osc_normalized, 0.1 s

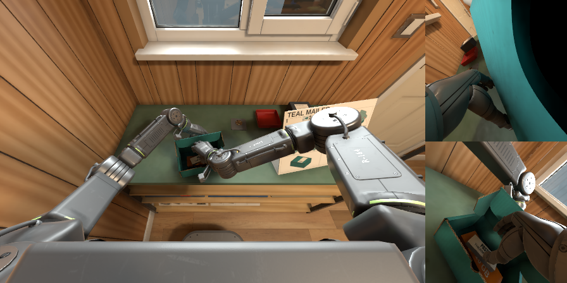R 448 58 108, 25 18 -95, 76 57 31, 47, tips 12 10 104, 18 69 105, 3 70 105, -11 70 103, -23 71 92. L 558 69 56, -8 -1 -100, -27 96 1, 76, tips 12 5 105, 16 -83 106, 4 -85 106, -10 -85 102, -24 -85 87. Base. Head 0 54. Camera 127 0 656, 59 0 -81, 0 -100 0

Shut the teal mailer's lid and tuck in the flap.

[-0.012, -0.004, -0.021, 0.000, 0.000, 0.000, -0.15, 0.000, 0.000, 0.000, 0.000, 0.000, 0.000, 0.000, 0.000, 0.000, -0.001, -0.006, 0.000, 0.000, 0.000, 0.000, 0.000, 0.000, 0.000, 0.000, 0.000, 0.000, -0.92, 0.000, 0.000, 0.000, 0.000, 0.000, 0.000, 0.000, 0.000, 0.000, 0.000, 0.000, 0.000, 0.000, 0.000, 0.000, 0.000, 0.000, 0.000, 0.000, 0.000]
